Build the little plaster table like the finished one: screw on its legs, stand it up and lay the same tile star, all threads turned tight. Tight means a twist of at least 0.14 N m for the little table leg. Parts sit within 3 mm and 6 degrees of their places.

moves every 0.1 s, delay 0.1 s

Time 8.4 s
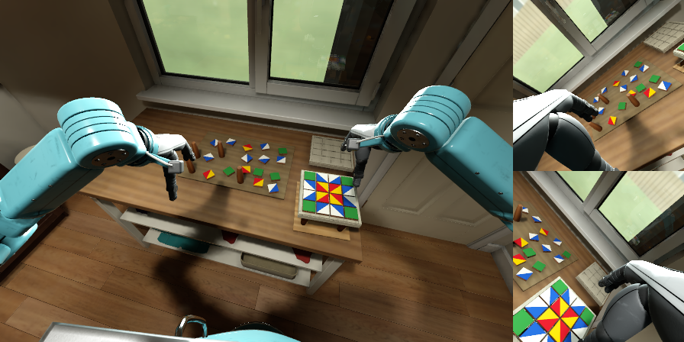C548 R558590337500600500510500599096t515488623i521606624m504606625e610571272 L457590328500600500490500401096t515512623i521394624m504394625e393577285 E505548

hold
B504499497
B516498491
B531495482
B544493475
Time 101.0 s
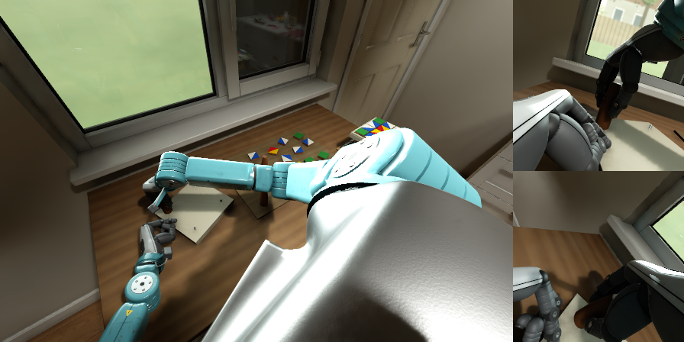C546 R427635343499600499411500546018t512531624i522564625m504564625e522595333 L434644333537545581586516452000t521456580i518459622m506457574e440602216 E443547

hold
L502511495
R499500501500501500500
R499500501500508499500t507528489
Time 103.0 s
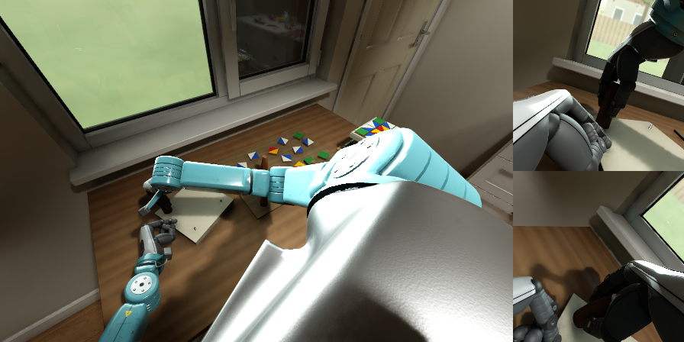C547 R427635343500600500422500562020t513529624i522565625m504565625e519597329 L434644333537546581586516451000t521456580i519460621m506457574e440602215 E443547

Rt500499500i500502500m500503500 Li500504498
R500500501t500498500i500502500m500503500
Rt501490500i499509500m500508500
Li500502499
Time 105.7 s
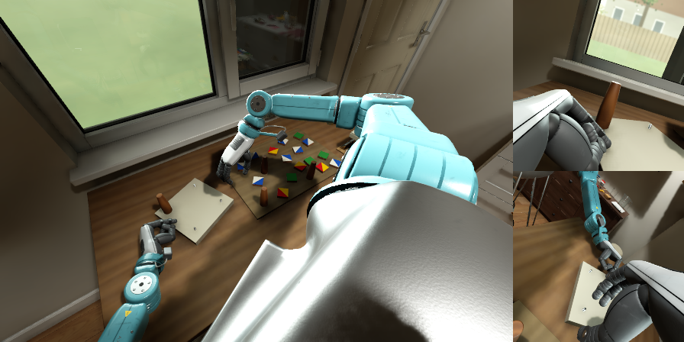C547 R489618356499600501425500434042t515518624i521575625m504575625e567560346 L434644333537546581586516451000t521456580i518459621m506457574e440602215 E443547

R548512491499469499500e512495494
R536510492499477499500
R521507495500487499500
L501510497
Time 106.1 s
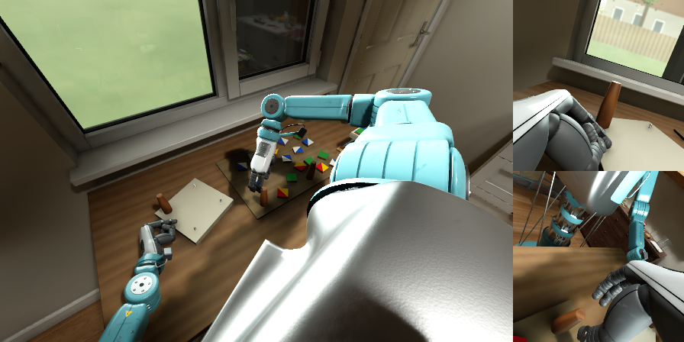C547 R506622353499600500456500410042t515518624i521575625m504575625e573556343 L434644333537546581586516451000t521456580i519459622m506457574e440602215 E443547

hold
Li500504498
Li500503498
Li500503498
R500502501 Li500502499
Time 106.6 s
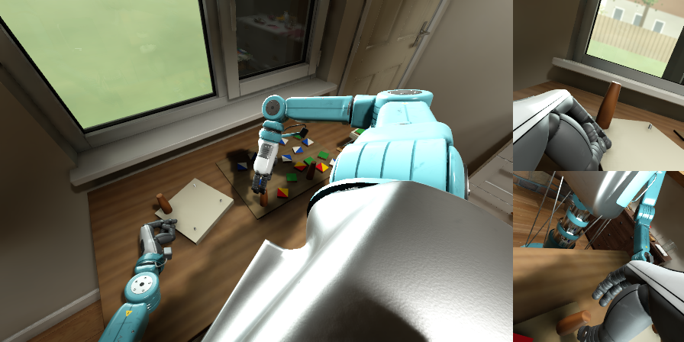C547 R507622353500600501458500409042t515518624i521575625m504575625e573556343 L434644333537546581586516451000t521456580i519460621m506457574e440602215 E443547

R500511501499500500500
R500521500
R499527501
R499529501
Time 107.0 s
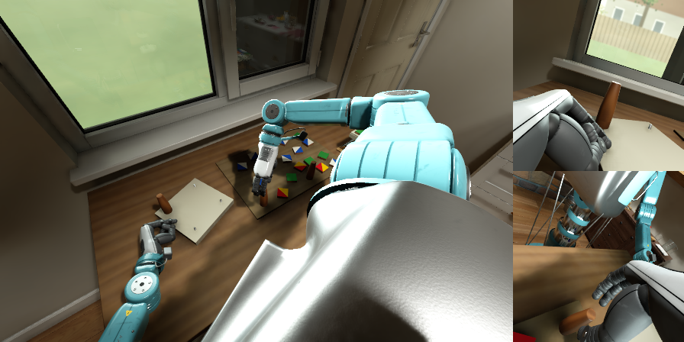C547 R507626353500600500458500409042t515518624i521575625m504575625e572558343 L434644333537546581586516451000t521456580i519460621m506457574e440602215 E443547

R499528501500500499500
R500524500t500503500i500498500m500498500 Li499502499
R500514500500500500500t500509500i500492500m500493500
Rt500512500i500489500m500489500 Li499501499
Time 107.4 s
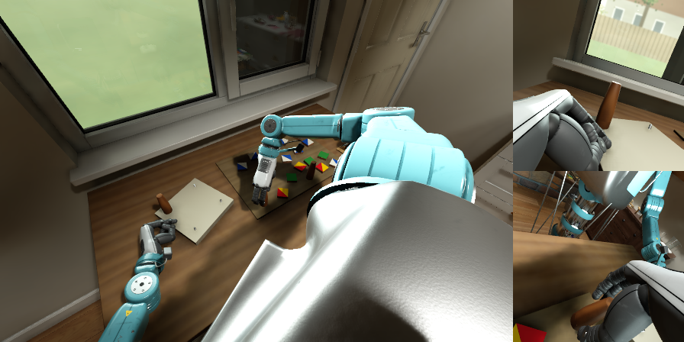C547 R507638353501600499457500410041t515518624i521575625m504574625e570566342 L434644333537546581586516451000t521456580i519460621m506457574e440602215 E443547

Rt500511500i500489500m500489500
Rt500501500i500499500m500501500
Rt501505498i500498499m500500499
Rt501513496i499494498m500498499
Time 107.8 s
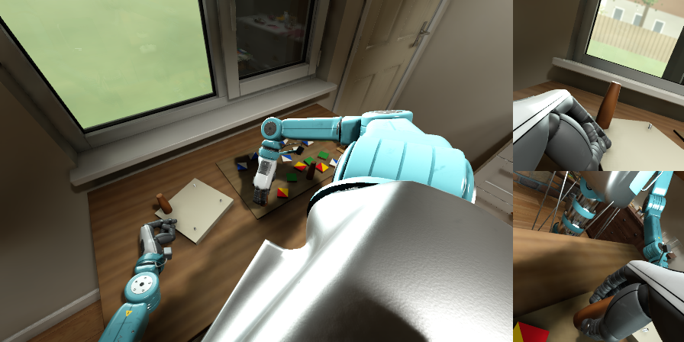C547 R507639352500600500458500409023t515527625i521565626m504566625e570567342 L434644333537546581586516451000t521456580i518459621m506457574e440602215 E443547

Ri499492498m500496499
R499498501t501508498i500494498m500497499
R498487500t501509498i500492498m500495499 Li500502499
R495476498500497500500 Li500503499
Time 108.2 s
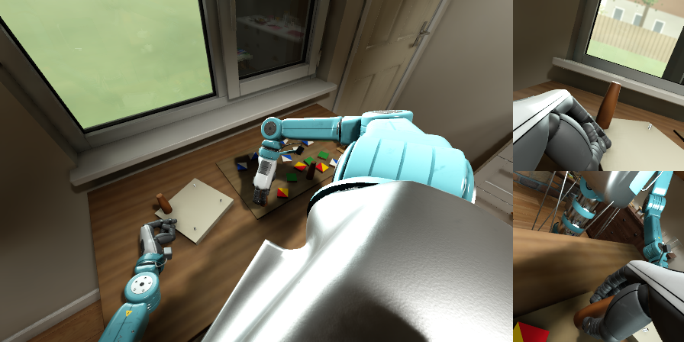C547 R507638352500600500457500409020t515530623i521565625m504566625e570566342 L434644333537546581586516451000t521456580i518459621m506457574e440602215 E443547

R482476492500490500500e489504505
R468482485499483500500e473526504
R456487480499478500500e457535505
R450490477500475500500t501512497e445533506
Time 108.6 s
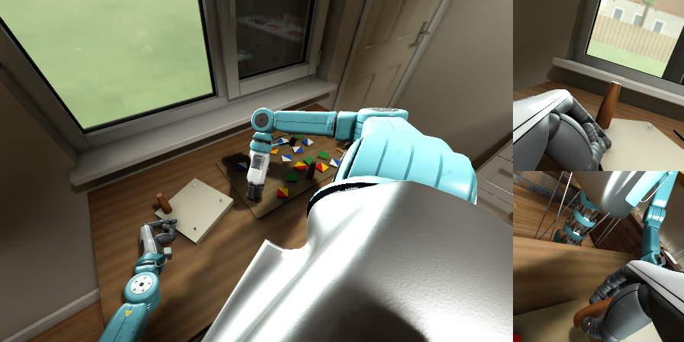C547 R500629349500600499470499405020t515530624i521564625m504565625e565568344 L434644333537546581586516451000t521456580i519459621m506457574e440602215 E443547

R447493476500474500500t501514496i499492498m500495498e437527505 Li500502499
R447494476500473500500t501516495i499491497m500494497e434515505 Li499501499
R447495476500473501500e433502504
R447497476500474501500t501516495i500490497m501493498e433494502
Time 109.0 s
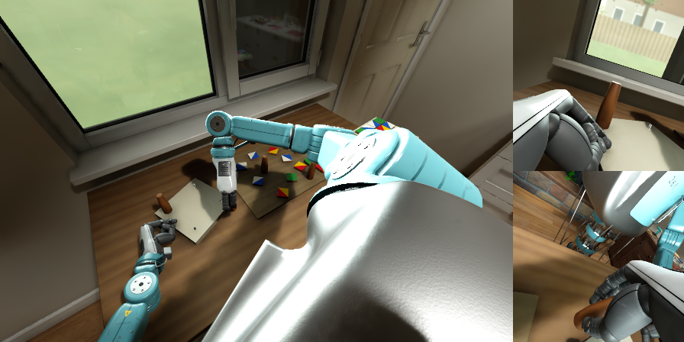C547 R479626339501600499507499400019t515530624i521564625m503565625e540579346 L434644333537546581586516451000t521456580i519460621m506457574e440602215 E443547

R450500477500475501500e435489499
R454503479500477500500e439486495
R466508485500483500500e455487494
R481514491500491501500e474492495
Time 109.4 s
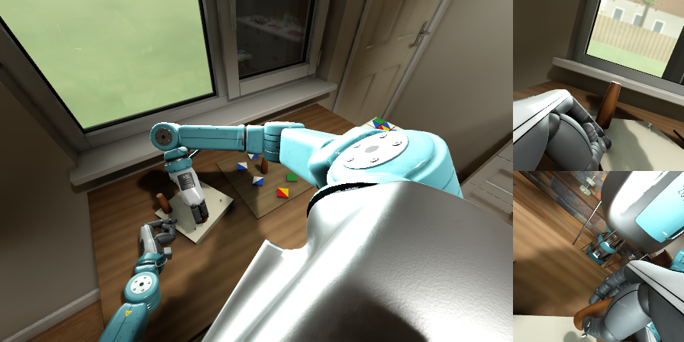C547 R458626329501600499543499410018t515530624i522563625m504565625e513575346 L434644333537546581586516451000t521456580i519459621m506457574e440602215 E443547

R493513497500496501500e490497497
R498507500t500511498i499494499m500494498e497499499
Li500502499
Rt500511497
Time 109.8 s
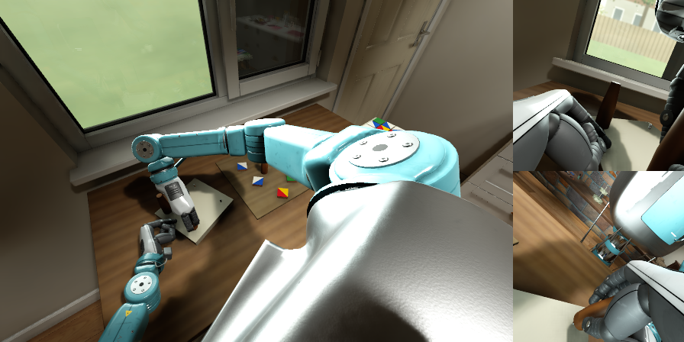C547 R453630327500600500551500414019t515530624i522563625m504565625e506573344 L434644333537546581586516451000t521456580i518459621m506457574e440602215 E443547

Ri499494498 Li500503499
hold
hold
R501502501
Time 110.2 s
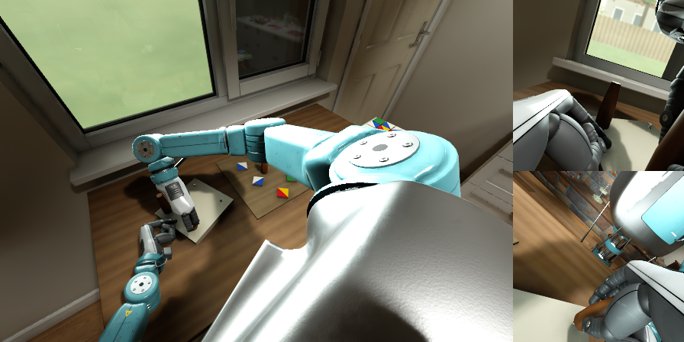C547 R453630327500600500551500414019t515530624i521563625m504565625e506573344 L434644333537546581586516451000t521456580i519460621m506457574e440602215 E443547

R502503501 Li500502499
R502503501 Li499501499
R501502501
Li499501499
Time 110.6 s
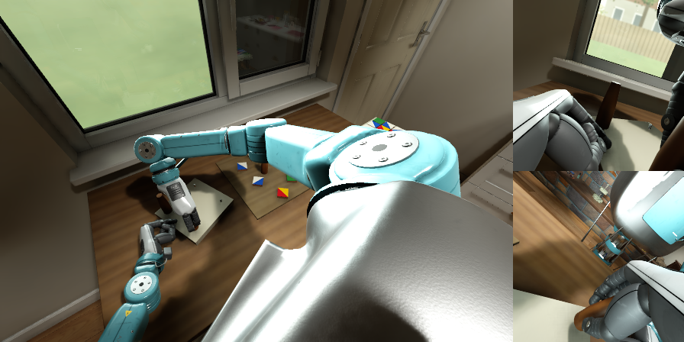C547 R454631327500600500550500414019t515530624i521563625m504565625e506573344 L434644333537546581586516451000t521456580i519460621m506457574e440602215 E443547

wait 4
R500500500
Li500502499
hold
Li500503499
hold
hold
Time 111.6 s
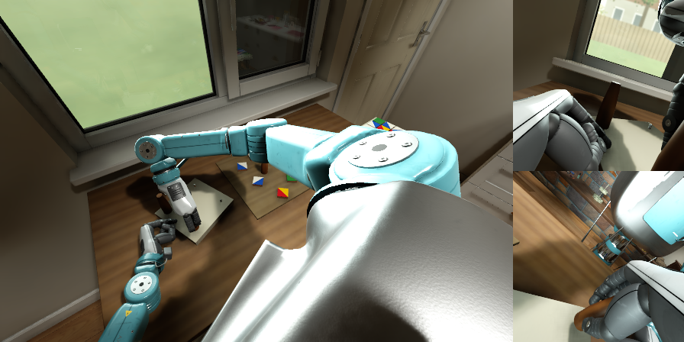C547 R454631327500600500551500414019t515530624i521563625m503565625e507573344 L434644333537546581586516451000t521456580i519460621m506457574e440602215 E443547

R499501500501500499500
R498501499505500497500
R497501498508500497500 Li500502499
R497501499 Li499501499
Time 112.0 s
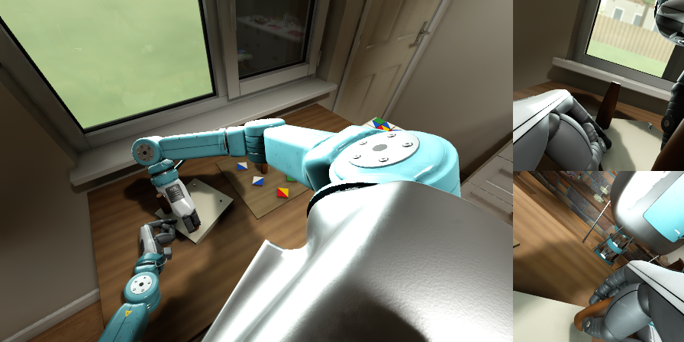C547 R454631327503600504551502414019t515530624i521563625m503565625e506573344 L434644333537546581586516451000t521456580i519460621m506457574e440602215 E443547

R499503500
R500504501 Li499501499
R500505501
R499505501
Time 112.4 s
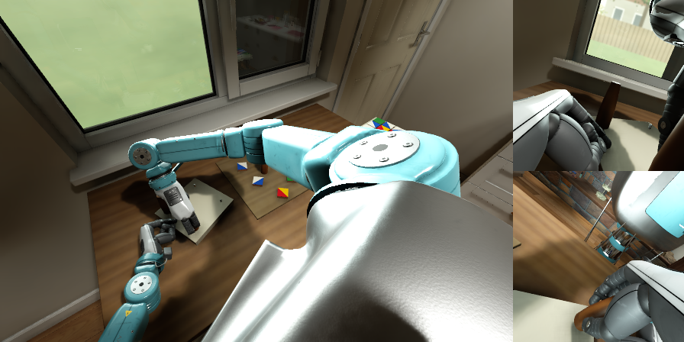C547 R454632326503600507551505414019t515530624i521563625m503565625e505573343 L434644333537546581586516451000t521456580i518459621m506457574e440602215 E443547

R499506500
R500506500
R500505501 Li500502499
R499500501t500513496i499494498m501494497
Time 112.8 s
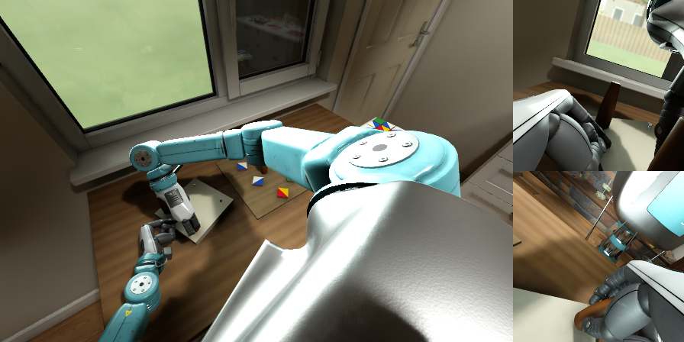C547 R454634327503600508550505414019t515529624i521562625m504564625e504574343 L434644333537546581586516451000t521456580i519459621m506457574e440602215 E443547

R499499500t500515496i499494498 Li500502499
Li500503499
hold
hold
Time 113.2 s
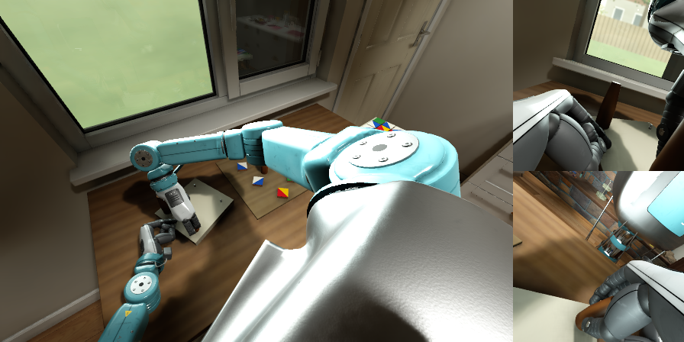C547 R454634327504600507551505414019t515529624i521562625m504565624e505574343 L434644333537546581586516451000t521456580i519460621m506457574e440602215 E443547

hold
R498500500500512500500t500516495i499492498m501493498
R498500500500525500500t500517495 Li500501499
R498501500500538500500
R498501500500547500500
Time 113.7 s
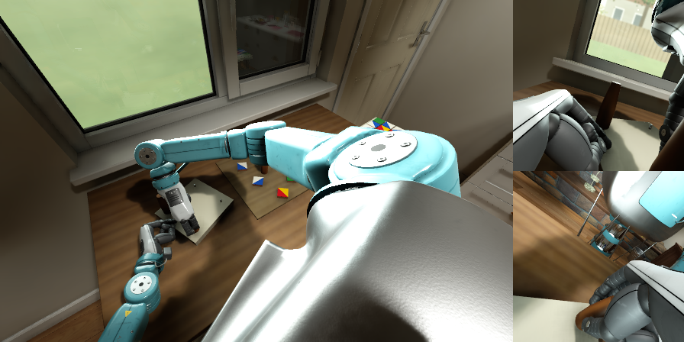C547 R454634327505600507536505407019t515530624i521563625m504565625e507575344 L434644333537546581586516451000t521456580i519460621m506457574e440602215 E443547

R497501501500552500500
R497501502500554500500e545499509
R497501503500554501500
R498501503500553501500
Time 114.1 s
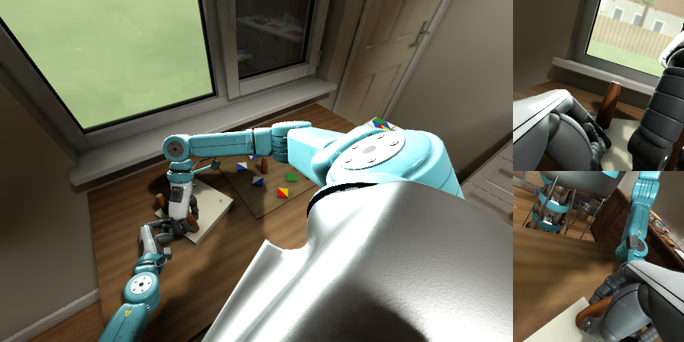C547 R453634326509600502466505406019t515530624i521563625m505565625e523576347 L434644333537546581586516451000t521456580i519459621m506457574e440602215 E443547

R498501504500552501500 Li500503499
R498501505500552500500
R498501504500551500500e528507493 Li500504498
R499501505501551500500e523520486
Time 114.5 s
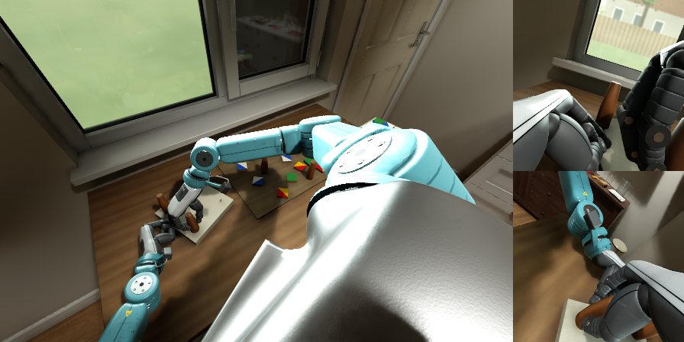C546 R453634326508600495411505454019t516530624i521563625m505565625e540574349 L434644333537546581586516451000t521456580i518459622m506457574e440602216 E443547

R500501506501552500500e516525483 Li500503498
R500501506501553500500
R500501506501554500500
R501501506501554500500t498517494i500491497
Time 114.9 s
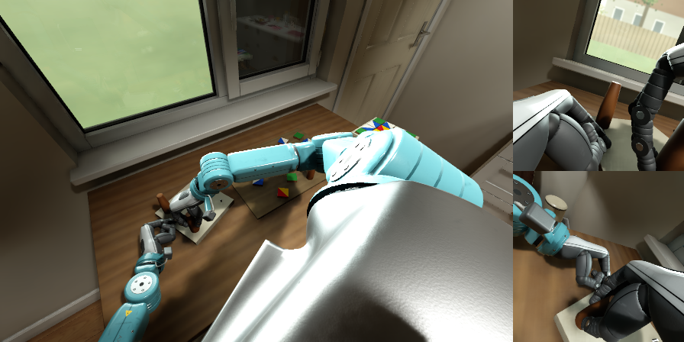C546 R453633326503600491403505525019t516530624i521563625m505565625e546583342 L434644333537546581586516451000t521456580i519459621m506457574e440602216 E443547

R502501506501554499500
R502501506501554499500 Li501504498
R503501505501555499500
R503501504501554499500t498515495i499494498m500495498 Li501504498
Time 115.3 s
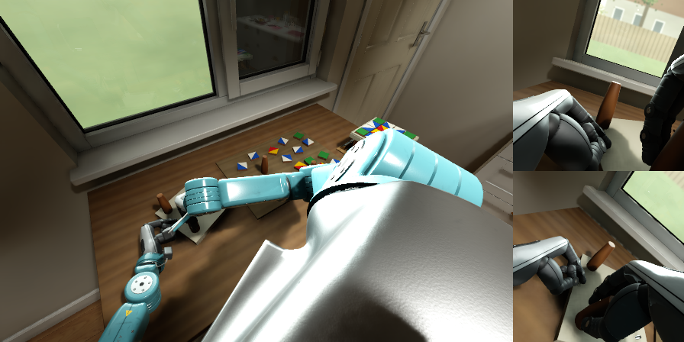C546 R453634326496600491447505585019t516529624i522562625m505564625e538598330 L435644333537546581586516451000t521456580i519460621m506457574e440602215 E443547

R500500503501544500500t500507498i499498499m500498499e464528447 Li500505498
R500500502501533500500t501500500i500501500m500501500e470531425 Li500504498
R502501501500522499500t502500500i500502500m500501500e478522431 L500509497i501506497
R503502500500511498500t502499500i501503501m500502500 Li500503498
